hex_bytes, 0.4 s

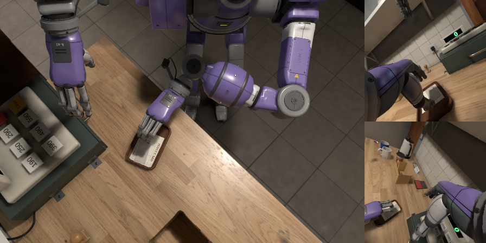R -207 579 281, 0 100 0, -1 0 -100, 96, tips 15 -12 123, 21 106 124, 4 106 125, -13 107 122. L -102 837 269, -37 82 -44, 44 57 69, 62, tips 15 -8 124, 21 -85 125, 4 -85 125, -12 -86 122. Camera 1804, 0 94 33, 100 0 0

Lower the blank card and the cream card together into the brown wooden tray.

8008008008008008000008008008008008008008008008008008008006DD74B5318008008005A4800800800800800800800800800800800800
